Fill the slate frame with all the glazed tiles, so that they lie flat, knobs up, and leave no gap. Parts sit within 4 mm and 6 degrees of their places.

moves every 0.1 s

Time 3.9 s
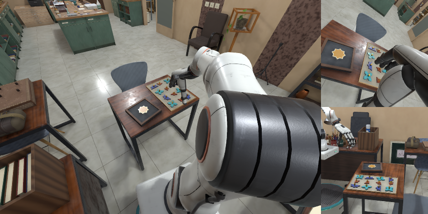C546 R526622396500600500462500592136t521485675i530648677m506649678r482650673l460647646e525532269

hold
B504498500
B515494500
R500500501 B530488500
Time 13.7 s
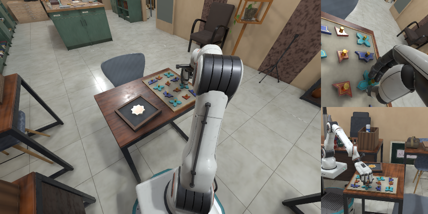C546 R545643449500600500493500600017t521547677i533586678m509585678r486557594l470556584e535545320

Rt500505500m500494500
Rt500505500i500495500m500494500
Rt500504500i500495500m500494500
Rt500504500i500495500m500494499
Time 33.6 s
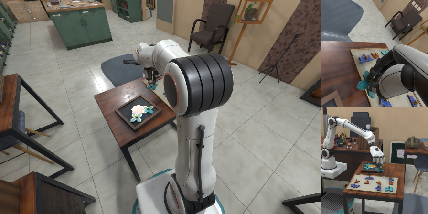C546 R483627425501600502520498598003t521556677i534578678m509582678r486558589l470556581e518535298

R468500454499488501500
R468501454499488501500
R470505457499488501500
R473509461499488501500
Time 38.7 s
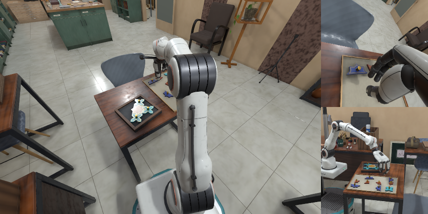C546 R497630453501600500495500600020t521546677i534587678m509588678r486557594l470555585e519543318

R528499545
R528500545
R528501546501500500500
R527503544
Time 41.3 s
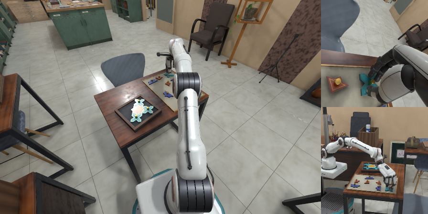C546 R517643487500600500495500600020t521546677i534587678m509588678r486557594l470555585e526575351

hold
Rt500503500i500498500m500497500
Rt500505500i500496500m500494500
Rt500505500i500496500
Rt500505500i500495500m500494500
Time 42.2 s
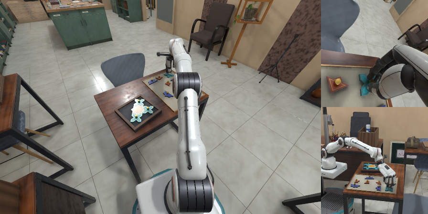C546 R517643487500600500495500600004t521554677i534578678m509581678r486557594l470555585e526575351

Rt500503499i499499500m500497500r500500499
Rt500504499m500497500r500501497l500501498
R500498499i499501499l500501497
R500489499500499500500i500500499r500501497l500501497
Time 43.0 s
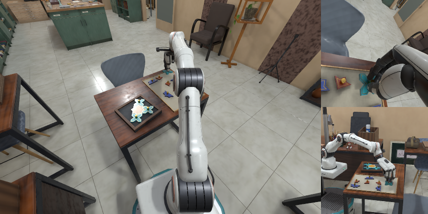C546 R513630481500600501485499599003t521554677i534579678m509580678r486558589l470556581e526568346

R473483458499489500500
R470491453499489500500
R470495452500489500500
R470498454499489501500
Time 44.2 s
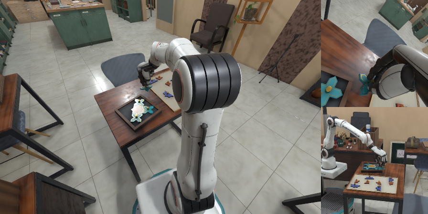C546 R474627421500600503440497580003t521554677i534578678m509580678r486558589l470556581e521536301

R470499454498489501500
R470499453499489501500
R470499453499489501500
R470501453498489500500
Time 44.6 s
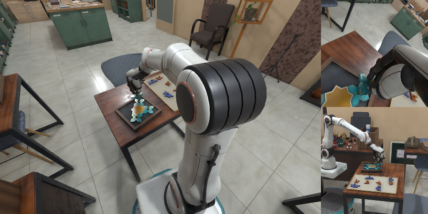C546 R461627401499600503428497569003t521554677i534578678m509580678r486558589l470556581e522533289

R471502455498489501500
R473504458499489501500
R476508463499489501500
R484514475499490501500
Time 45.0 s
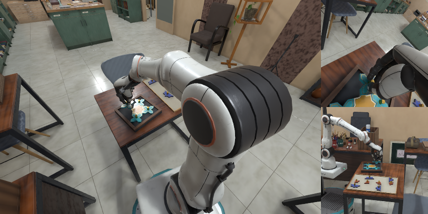C546 R450630384499600503418497557003t521554677i534578678m509580678r486558589l470556581e524532281

R493518489499492501500
R498515496
R500507499499498501500
R501502500
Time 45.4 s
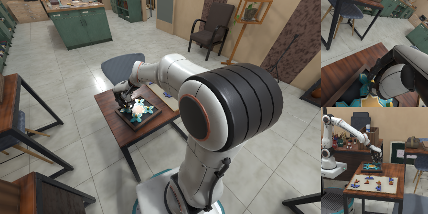C546 R449636382498600502414497551003t521554677i534578678m509580678r486558589l470556581e523532283

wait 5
R501499500
hold
R501499500
hold
hold
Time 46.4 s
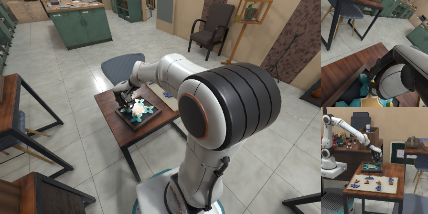C546 R449636383498600501414497552003t521554677i534578678m509580678r486558589l470556581e523532283

R503500501501500500500
R504501501502500499500
R503501500
R501501500
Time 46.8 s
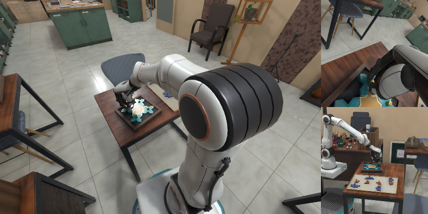C546 R450637383499600503414497552003t521554677i534578678m509580678r486558589l470556581e523532283

R501503500
R501504500
R501504500
R501504500
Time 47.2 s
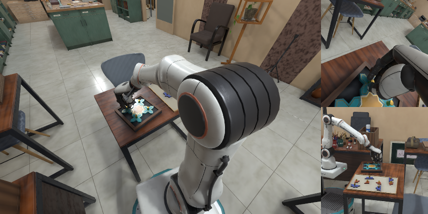C546 R450638383499600503414497551003t521554677i534578678m509580678r486558589l470556581e522532284

R501504499
hold
hold
R500500500
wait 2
Rt500502499
Rt500501500i500499500m500499500
Rt500499500i500501500m500501500
Rt500499500i500502500m500502500
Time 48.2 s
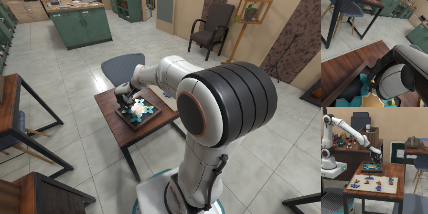C546 R450640383499600503414497552004t521553677i534578678m509580678r486558589l470556581e522532284

Rt500498500i500503500m500503500
Rt500497500i500503500m500503500
Rt500494500i500506500m500505500r500500501l500500501
Rt500494500i500506500m500505500r500500503l500499502
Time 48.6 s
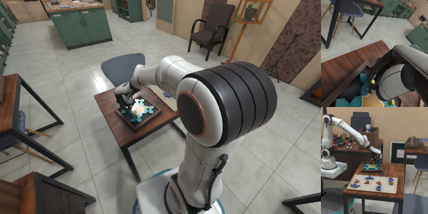C546 R450640383499600503414497552012t521550677i534582678m509583678r486558589l470556581e522532284

Rl500500503
Rr500500503l500500502
Rr500500502l500500502
hold
R501498499r500500501
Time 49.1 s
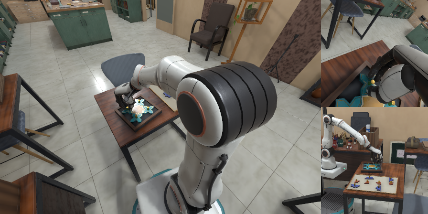C546 R450640383499600503414497552020t521546677i534587678m509587678r486557593l469556584e522532284

R501491499
R502483502
R506479512
R511481524
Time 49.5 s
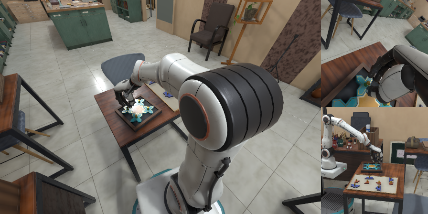C546 R451634385499600504414497552020t521546677i534587678m509587678r486557593l469556584e523532283

R516487536499500500500
R519492543
R520496546
R520498546
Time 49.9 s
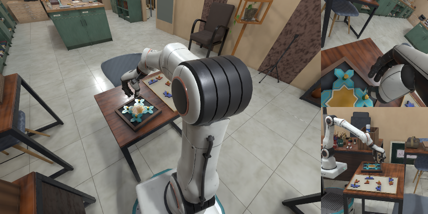C546 R458630403499600502414498551020t521546677i534587678m509587678r486557593l469556584e520534295

R521499545500501499500
R521499545
R520499546
R520500545500500500500
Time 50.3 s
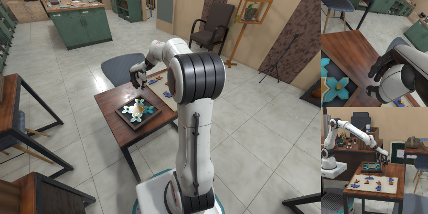C546 R467630423499600501414499552020t521546677i534587678m509587678r486557593l469556584e519540312

R520499544
R520499545501501500500
R520500545
R520502544501501500500
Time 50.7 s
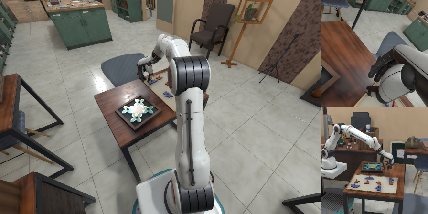C546 R475630443500600500415500552020t521546677i534587678m509587678r486557593l469556584e520551329

R519504542
R517506538
R512510528501501500500
R509513519
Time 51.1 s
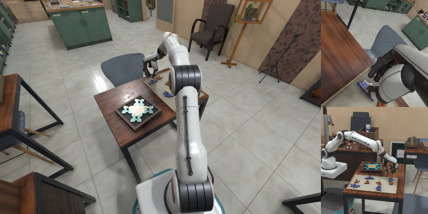C546 R482633459500600500415500553020t521546677i534587678m509587678r486557593l469556584e522565343

R503510509
R501505503501500500500
hold
R500500499
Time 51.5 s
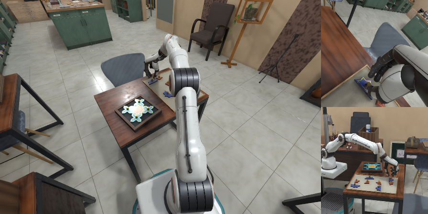C546 R483636462500600500415500553020t521546677i534587678m509587678r486557593l469556584e522568346

hold
hold
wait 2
R499499498
hold
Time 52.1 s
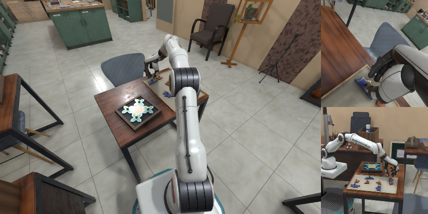C546 R483637462500600500415500553020t521546677i534587678m509587678r486557593l469556584e522567345

hold
R500498499
hold
hold
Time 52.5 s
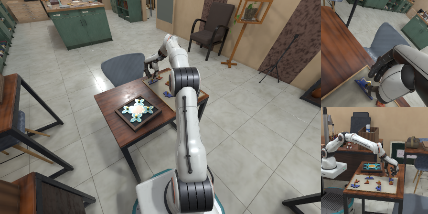C546 R483636462500600500415500553020t521546677i534587678m509587678r486557593l469556584e522567345

R502506500
R503512500
R502515500
R501512500
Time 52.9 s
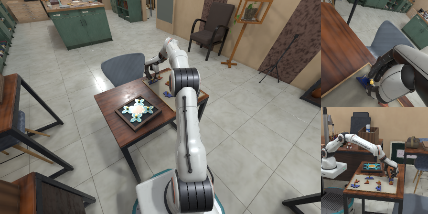C546 R484641462500600500415500553020t521546677i534587678m509587678r486557593l469556584e522568346

R500507499
hold
hold
Rt500504500i500498501m500496500
Rt500506500i500496501m500494500
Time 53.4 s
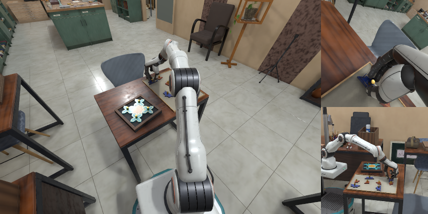C546 R484643462500600500415500553019t521546677i534587678m509587678r486557593l469556584e522568346

Rt500506500i500495500m500494500
Rt500506499i500493499m500494499
Rt500506499i500493499m500494499
Rt500505500m500498500
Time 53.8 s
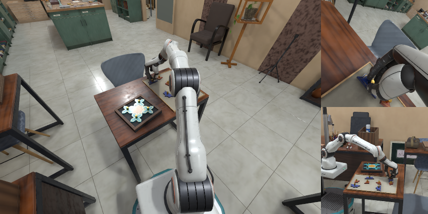C546 R484643462500600500415500553005t521553677i534579678m509579678r486557593l469556584e522568346

Rt500499500i500495500
Rt500502499i499500500m500498499
R500498499r500500498l501500498
R501490499t500504499r500500497l501500497
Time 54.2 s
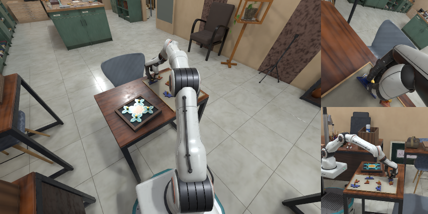C546 R484643462500600500415500553004t521553677i534578678m509579678r486557593l470556584e522568346

R500480497r500500496
R500471488500499500500t500503499l500500498
R499469476500498500500
R498473464500498500500
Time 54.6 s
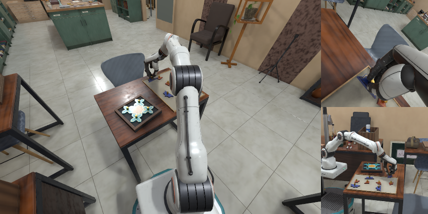C546 R484633457500600501414499552004t521554677i533579678m509579678r486557589l470556581e523562341

R497481454500498500500
R496490450
R497495449499498500500
R497498449
